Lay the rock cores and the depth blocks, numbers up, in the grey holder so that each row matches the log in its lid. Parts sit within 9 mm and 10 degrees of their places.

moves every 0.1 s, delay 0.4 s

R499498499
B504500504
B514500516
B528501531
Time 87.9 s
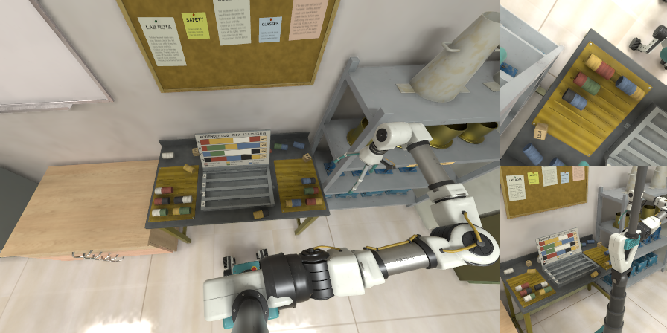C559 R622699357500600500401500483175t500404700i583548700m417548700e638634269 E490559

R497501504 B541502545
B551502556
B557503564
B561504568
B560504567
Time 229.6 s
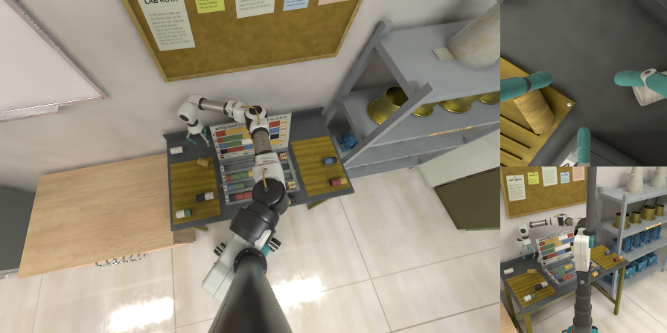C568 R427766403504600501597496524076t500455700i538522700m462522700e508676376 E443568

R547513512500518502500
R536509507500513502500
R522505503500508501500
hold
R504500498
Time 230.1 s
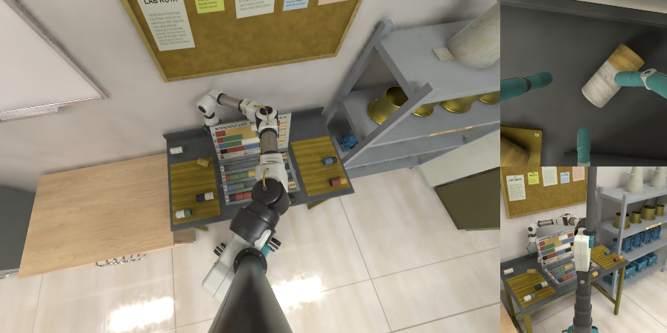C568 R447774418501600500598499478076t500455700i538522700m462522700e522677376 E443568

hold
hold
hold
hold
hold
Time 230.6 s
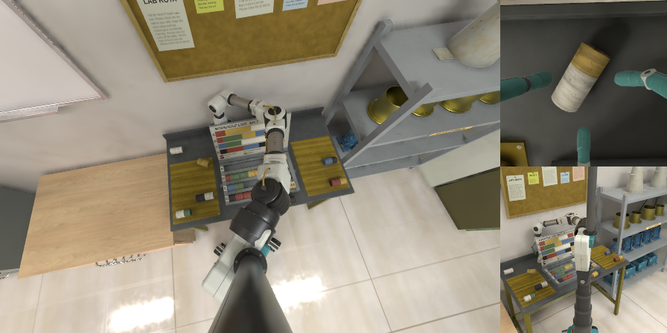C568 R456777420500600500594500466076t500455700i538522700m462522700e529676375 E443568

hold
R501498499
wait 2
R501504498
R501512499500501500500e493504500
R501522499
R500528499
R500528498
R501525498
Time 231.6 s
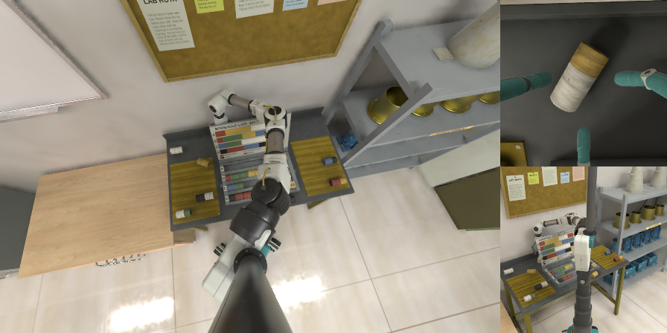C568 R457778421500600500594500466076t500455700i538522700m462522700e529677375 E443568

R501518498
R500513498
hold
R500502498
hold
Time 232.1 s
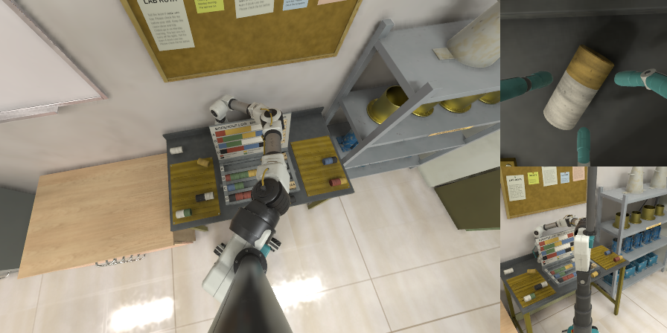C568 R457788421500600499594500465076t500455700i538522700m462522700e526680374 E443568

hold
hold
Rt500506500i495497500m505497500
Rt500511500i490494500m510494500
Rt500512500i490494500m511494500
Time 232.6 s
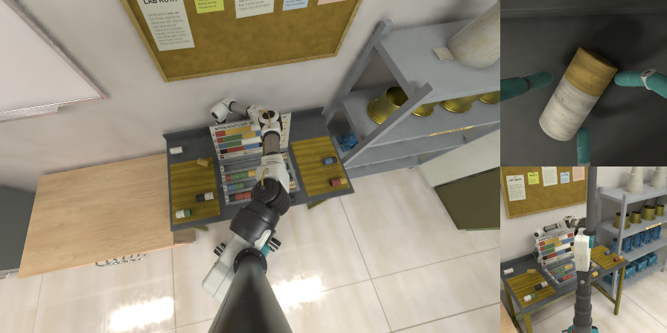C568 R457792421500600499594500465076t500455700i538522700m462522700e524682374 E443568

Rt500501500i499499500m502499500
Rt500507498i492495498m507495498
Rt500514496i484489495m515489495
Rt500519495i479486493m521486493
Rt500519496i485487495m516487495
R500494498t500523495i489485496m512485496
R500487498t500521496i491484497m508485497
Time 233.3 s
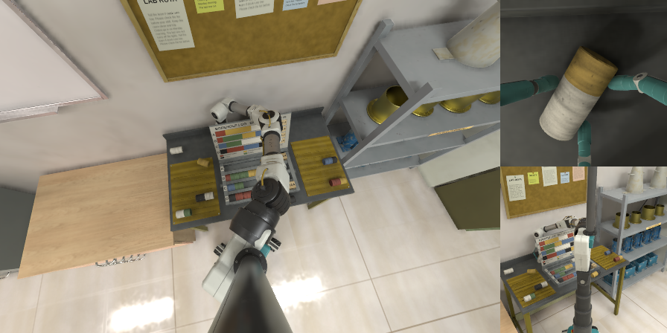C568 R457792421500600499594500465054t500465699i528518699m472518699e524682374 E443568

R500475499m508484497
R500461499i492483496m507483496
R498453498501499500500
R492454495501496499500t500522495i493483496m507484496
R479461490501489498500
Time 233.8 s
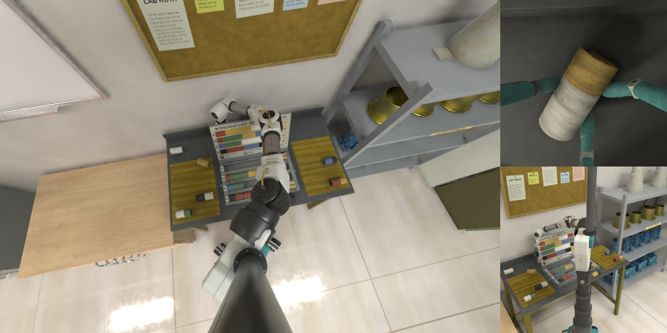C568 R457791420500600499594500465045t500465699i521516698m480516698e525682374 E443568

R462469484500480497500i494483496m505484496
R447476478500472496500
R439481474500467495500i495483497m504483497
R441483467499465495500
R448483458497464496500i496483497m503483497
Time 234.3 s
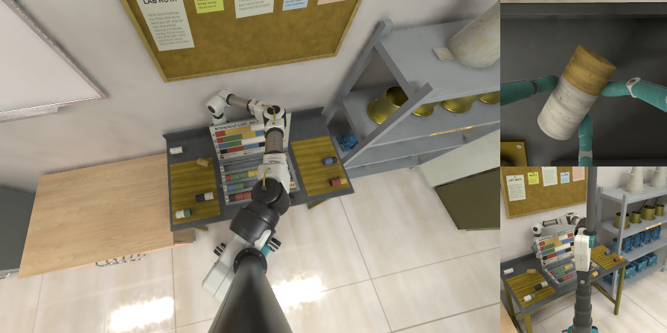C568 R454775420501600500595499470045t500464699i521515698m479515698e527675375 E443568

R464483449495466498500
R483483441492470501500
R503484438491473503500
R520486438491473505500
R534489441494470505500
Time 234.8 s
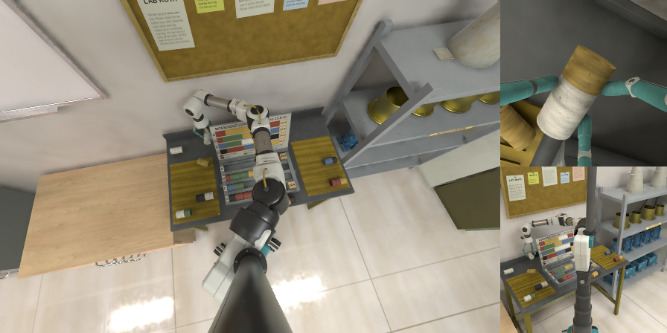C568 R432768408507600501598493517045t500463699i521514698m479514698e508675375 E443568

R545493445497467505500
R552496451500465504500
R557499456502463503500
R561502465503463502500
R564504473503465501500
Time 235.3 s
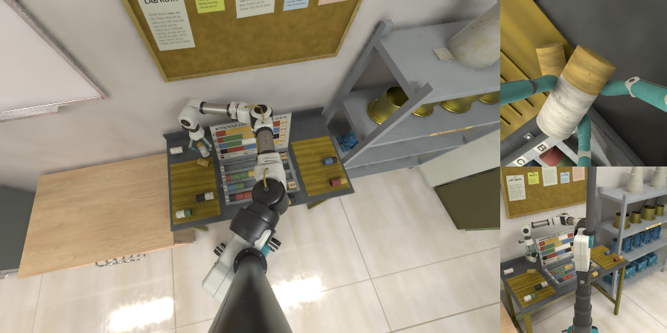C568 R434762381504600493579501562045t500463699i521514698m479513698e521674376 E443568

R567505484502468501500
R569505493501471500500
R569506501500474500500
R569507507499477500500
R568508512499479500500
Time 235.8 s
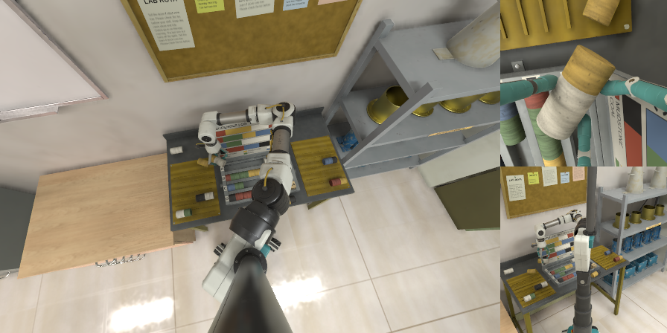C568 R459763366502600499535500593045t500463699i521514698m479513698e545667374 E443568

R567508516498481501500
R564507518498483501500
R559506520498486500500e533475476
R550505517498489500500e525481480
R536504513498492500500e519487485
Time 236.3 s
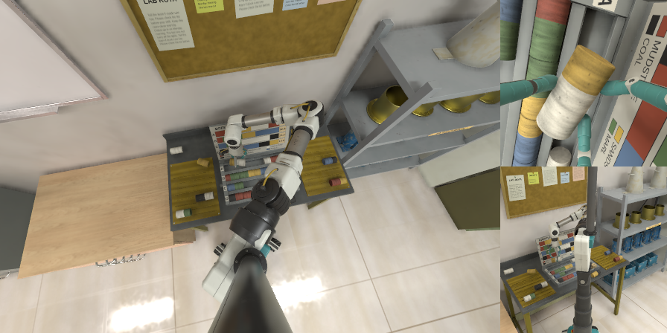C568 R485767367502600500502500600045t500463699i521514698m479513698e565657366 E443568

R523502507499495500500
R511500503
hold
hold
hold
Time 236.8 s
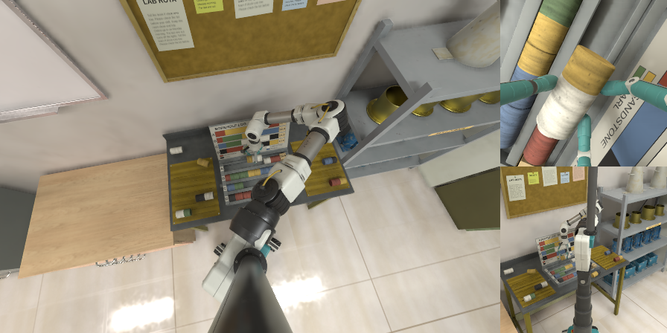C568 R508771375501600497482503598045t500463699i521514698m479513698e578647357 E443568

R500503499500499500500
R500509499500498501500t500524494i497483497m503484497
R500518499
R500523498
R500525497
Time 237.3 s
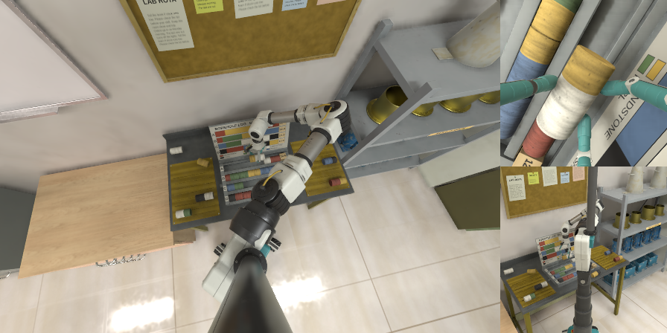C568 R511771376501600497480503598045t500463699i521514698m479513698e579646356 E443568

R500523497
R500519498
R502515498
R503510498
R504506498
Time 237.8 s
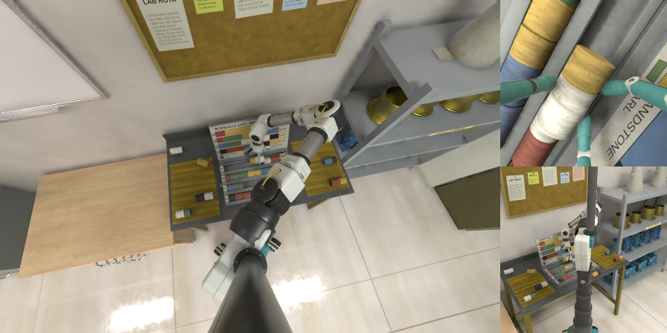C568 R511780376500600497478503598045t500463699i521514698m479513698e576649358 E443568

hold
hold
hold
R500498498
hold
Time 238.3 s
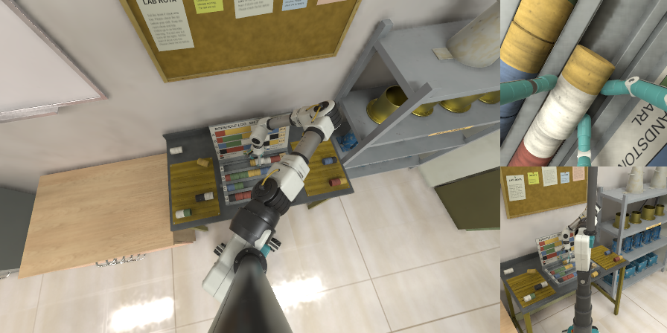C568 R512787376500600497478503598045t500463699i521514698m479513698e573651361 E443568

hold
R500498498t500513498i498493499m502493499
Rt500501500i500501500m500500501
R501498497t500499500i501500500m499500500
Rt500498500i502500500m498500500
R500498497t500499500i503500500m497500500
R500497497t500497500i504502500m495502500
R500491498t500492500i513507501m487507501
R500483499i513507501m487507501
R500469500t500497500
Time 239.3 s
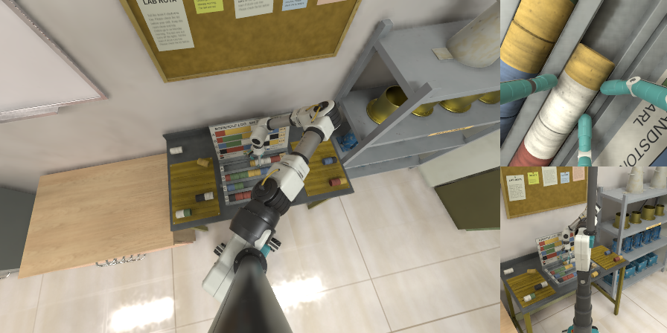C568 R512787376500600497478503598049t500461699i523515699m478514699e573651361 E443568

R499458499t500501500m496502500
R494455497500501500500t500503500i502500500
R485460492500502499500e510494492
R469472485501505499500m499500500
R454483479502508498500
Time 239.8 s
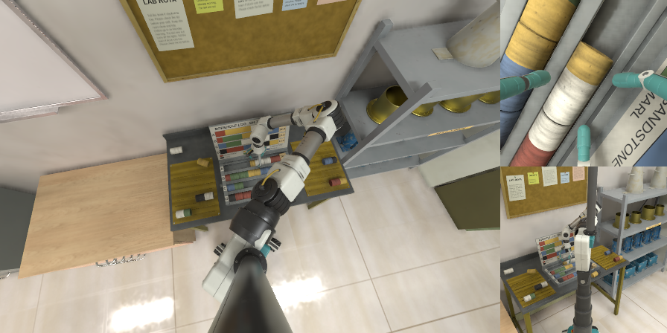C568 R512780376500600497478503598075t500453700i537522700m463521700e577647358 E443568

R443492473502510497500
R437497470503512497500
R435500469503512497500
R435501469503512498500
R434502471503512498500
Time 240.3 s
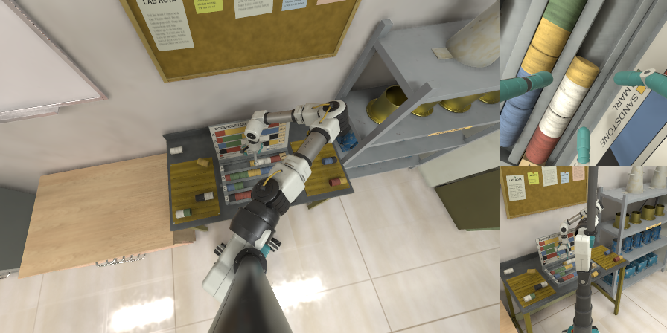C568 R501767372501600499485502599075t500456700i538522700m462522699e573650361 E443568

R434503473504512498500
R435504479504511498500e432531517
R436505486504511498500
R436506499503510498500
R436507512503510498500
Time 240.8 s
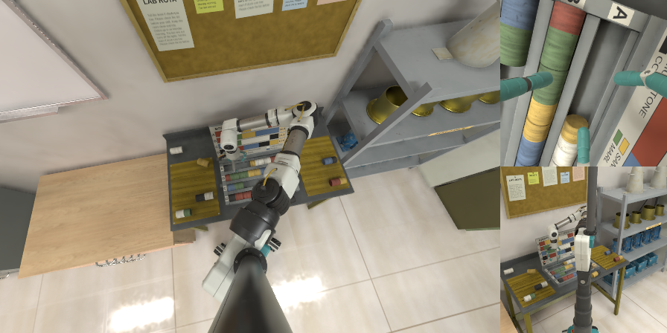C568 R474768360505600502502498600075t500456700i538522700m462522699e549667373 E443568

R437508524503510499500
R440508530504509499500
R445508532504508500500
R451507531503507500500
R462505526503505500500
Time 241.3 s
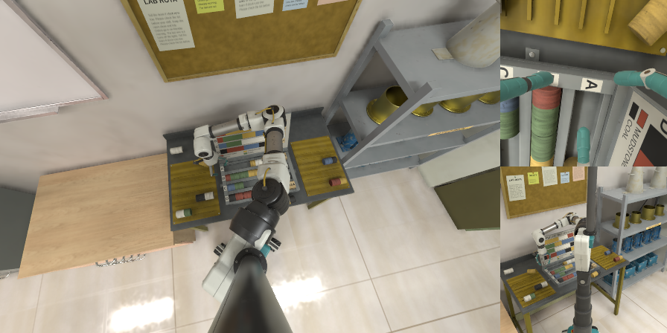C568 R449770358510599505517493598075t500456700i538522700m462522699e525676376 E443568

R474503518502503500500
R487501509
R495499503501501501500
R499499500
hold
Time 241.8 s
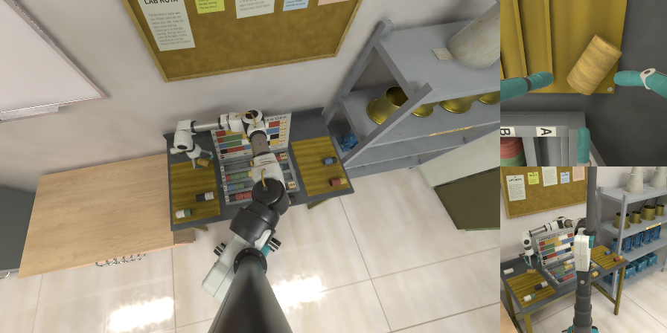C568 R427774371512599508528489595075t500456700i538522700m462522699e504681374 E443568

hold
hold
R502505499500501500500
R503512500500503500500
R504522501
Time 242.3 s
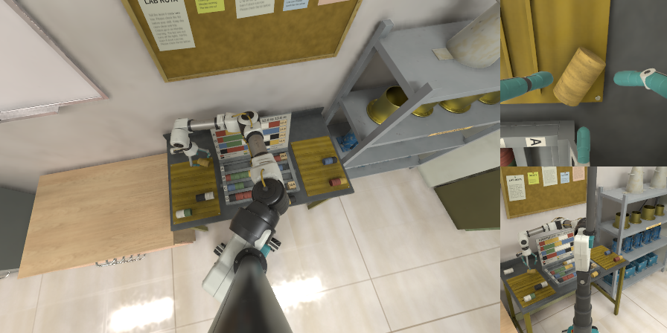C568 R423775374512599509530488595075t500456700i538522700m462522699e501682373 E443568

R504528501501502500500
R504529501
R504526501
R503519500500500500500
R502513500
hold
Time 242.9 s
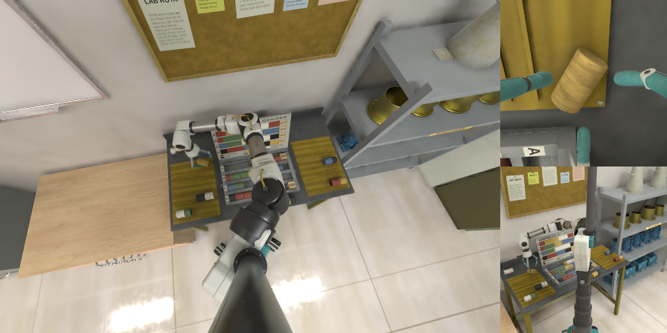C568 R424782375512599508532488594075t500456700i538522700m462522699e501684372 E443568

R501503499
hold
hold
hold
Rt500503500i497499500m502499500
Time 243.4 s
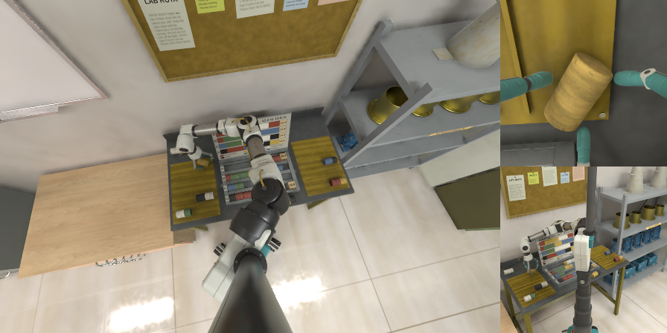C568 R425790375512599508533488594075t500456700i538522700m462522699e500688371 E443568

Rt500508500i492496500m507496500
Rt500512500i489494500m510494500
Rt500512500i489494500m510494500
Rt500503499i496498499m504498499
Rt500509498i490493497m511493497
Rt500516495i482487493m519488494
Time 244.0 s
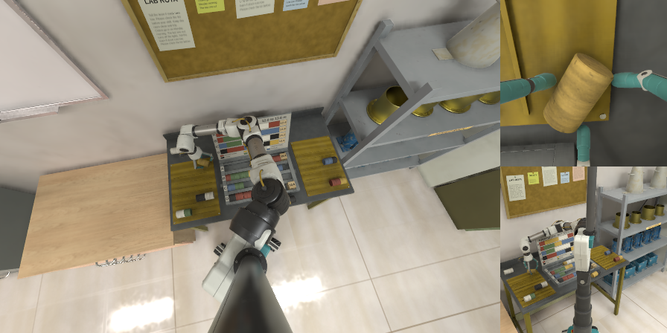C568 R425790375512599509533488594064t500462700i533519700m466519700e500688371 E443568

Rt500518495i481487493m519487494
R500496498t500522495i482486494m518486494
R499490498i488487496m513486495
R498482497i490486497m509486497
R497469496i491485497
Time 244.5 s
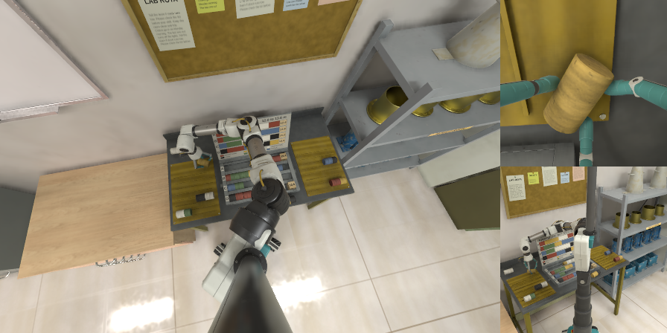C568 R425791375512599509533488594047t500465699i521516697m478517698e500688371 E443568

R496458494500501500500
R499454492500504501500i491484496m508485496
R505458489501509502500
R516468485502517503500i492483495m507484496
R526478481503525504500
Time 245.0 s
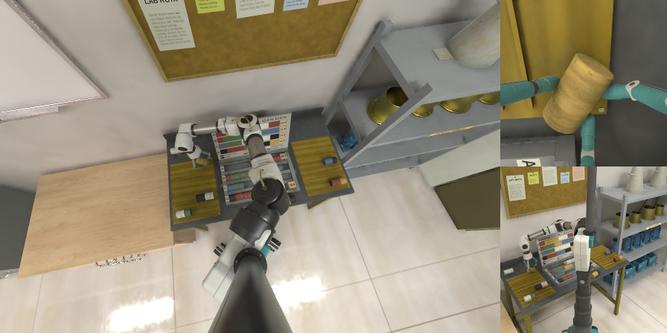C568 R425784375512599509533488594042t500465699i518516698m482516697e501686371 E443568

R535486478503532505500i493483496m507484496
R539490477503535506500
R540493479503537506500
R540494482502538506500i494483496m506484496
R539495487502538506500
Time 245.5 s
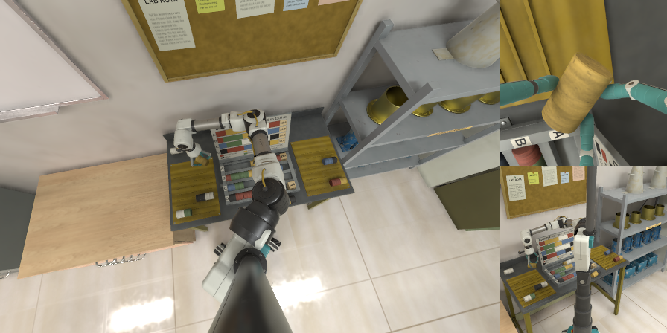C568 R431770369510599509557487581042t500464699i518515697m482515697e511680375 E443568

R538495490501538506500i495483496m505484497
R537496494501538506500
R537496496501538506500
R537497498501538506500i496483497m504484497
R536497499500538506500
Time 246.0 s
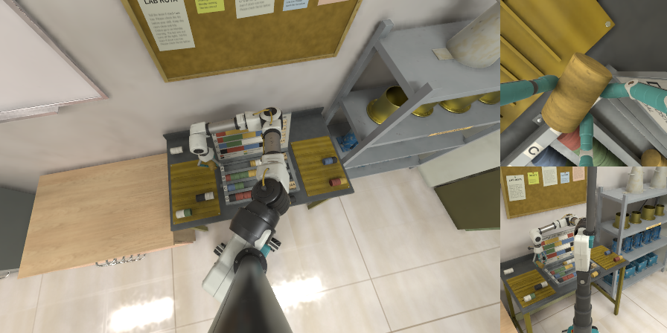C568 R446768362505599509590492543042t500464699i518515698m482514697e525678376 E443568

R536497500500538506500
R536497501499538506500t500523495i486488495m512489495
R536498501499538506500
R535499502499538507500
R535501502499538506500
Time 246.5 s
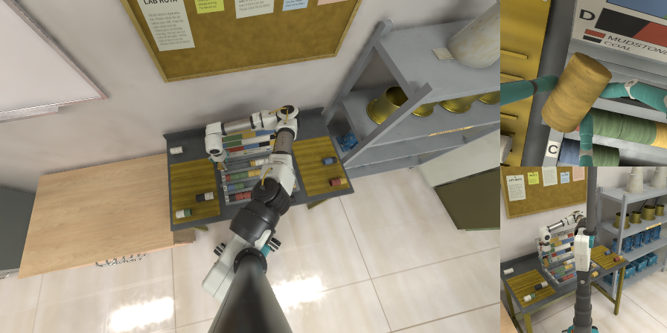C568 R461768362500600508599501487043t500463699i518514698m482514698e543673374 E443568

R536501502499538506500
R536502502498538506500
R536502502497537506500
R534503501497535506500
R530502501498532506500e524477484
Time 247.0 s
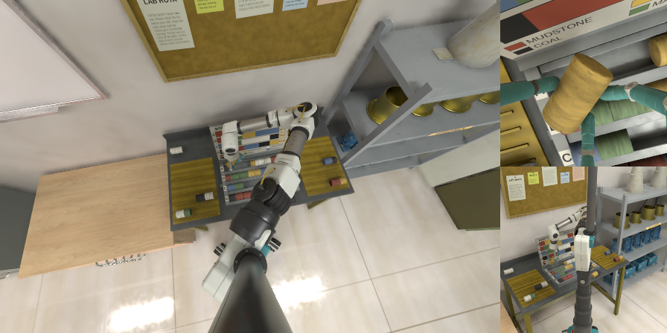C568 R476768363495600508576509436041t500465699i516516698m483516697e559663369 E443568

R523502500498525504500
R515500500498518503500
R509500499
R504499499
R501498498500501500500
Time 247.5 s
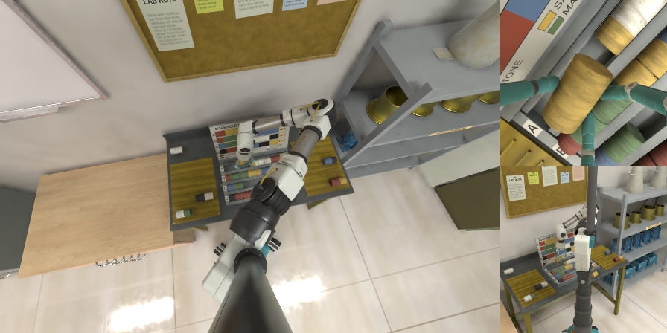C568 R490770364491599508533511406041t500465699i516516698m483516697e570651363 E443568

hold
hold
R500498498501500500500
hold
hold
hold
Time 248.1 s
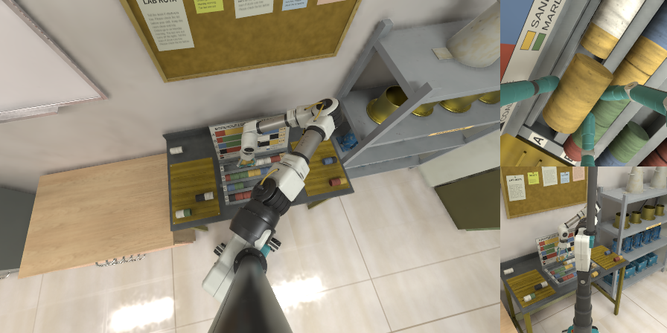C568 R493770365490599507521509403041t500465699i516516698m483516697e573648361 E443568

R499504499i490486495
R499510500
R498518501
R498524502
R498525501
R498524500
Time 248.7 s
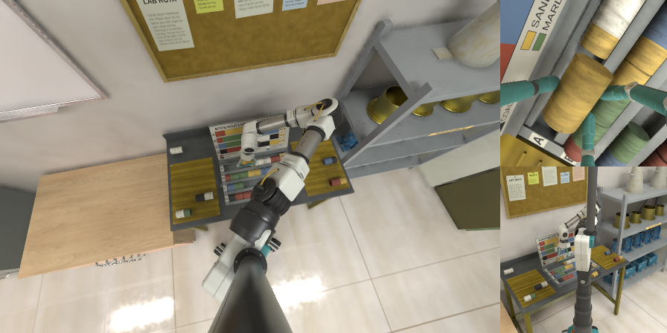C568 R493771365490599508521510403041t500465699i516516698m483516697e573648361 E443568

R499519500
R500516500
R503511500
R504506500
hold
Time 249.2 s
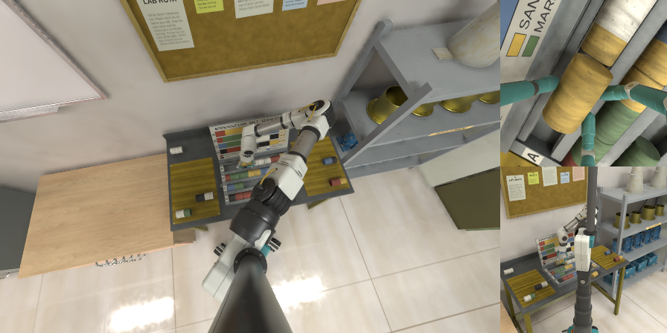C568 R492782366490599508521510403041t500465699i516516698m483516697e568655364 E443568

R502499499
hold
R500499498
hold
hold
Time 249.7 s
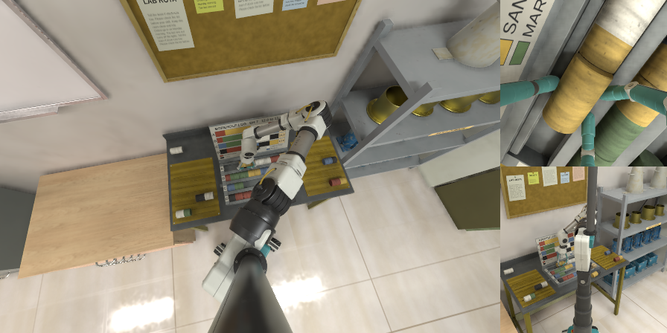C568 R492786367490599508521510403041t500465699i516516697m483516697e567656365 E443568

Ri491485495m510487496
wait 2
R500498499t500511498i495492498m505493498
Rt500501500i500500501m500501500
R500498500t500499500i501500500m499501500
Rt500499500i502501500m498500500
Rt500498500m498500500
R500498499t500497500i503501500m497501500
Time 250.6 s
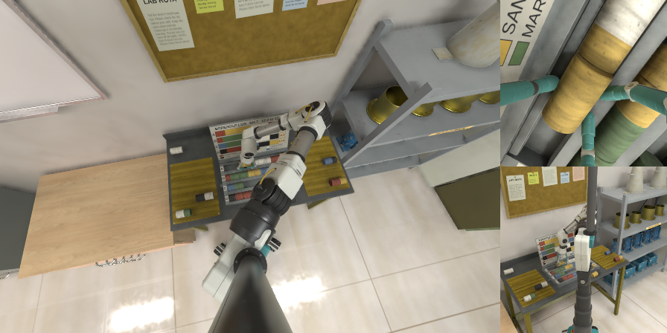C568 R492787367490599508521510403042t500463700i516516698m483516697e567656365 E443568

R501492498t500492500i515504501m487505501
R502483497i520504501m486504501
R503469496t500494500i514502501m488503501
R504457496i505500501
R505446500499498500500t500502500m497500501
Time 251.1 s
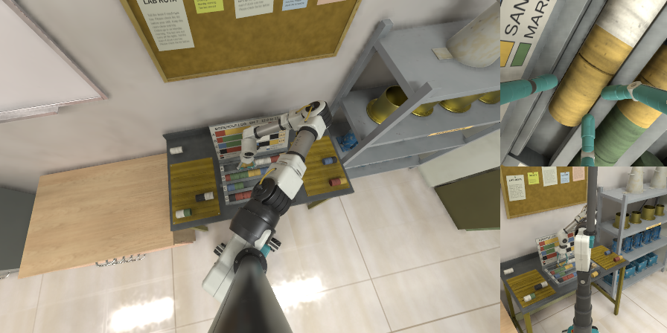C568 R492786367490599508521510403052t500460699i522519698m477518698e568656365 E443568

R506441505497497501500t500504500
R507438513495494502500t500504500e528469474
R507437520494493502500
R507437525494492503500t500501500
R506437529494492503500
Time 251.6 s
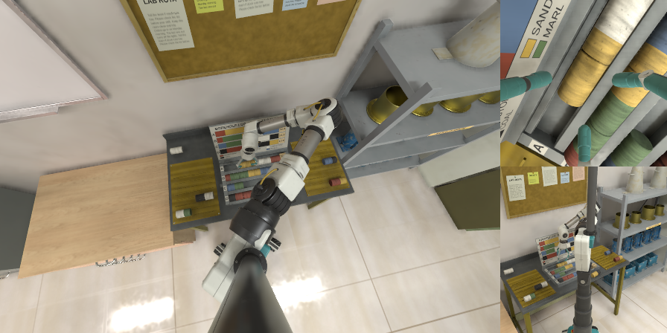C568 R494770367490599508522510403072t500456700i536521699m465521699e573648361 E443568

R504437531494494502500
R502438532495496501500
R499439532497498499500
R497440533499500498500e496507506
R495443536500502496500
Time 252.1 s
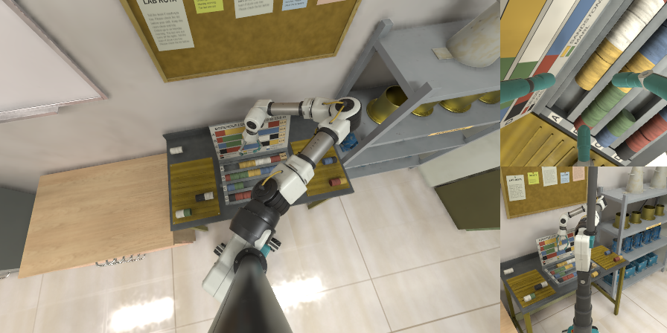C568 R497741378486599497532502405070t500459700i536521700m465521699e584636350 E443568

R494449541501504496500
R495464550501504495500
R495480556501504495500
R497500560501502495500
R498516560501501496500
